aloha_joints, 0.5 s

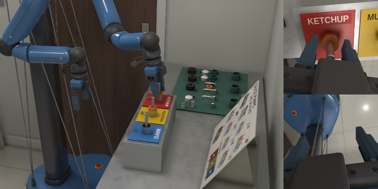R joints -1 -46 140 0 -93 1, 162 -215 92, 0 0 -100, 0 -100 0, 94. L joints -45 34 75 -6 -98 31, 509 -181 175, 20 -5 -98, -22 -97 0, 48. Torso joints 786. Base. Camera 784 -1599 925, -21 86 -47, 97 24 1
[-0.787, 0.588, 1.304, -0.109, -1.714, 0.537, 0.51, -0.018, -0.811, 2.442, -0.002, -1.630, 0.023, 1.00, 0.786, 0.000, 0.000, 0.000]

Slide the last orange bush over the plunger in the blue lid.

[-0.786, 0.640, 1.416, -0.113, -1.878, 0.519, 0.56, -0.017, -0.812, 2.442, -0.002, -1.629, 0.022, 1.00, 0.786, 0.000, 0.000, 0.000]
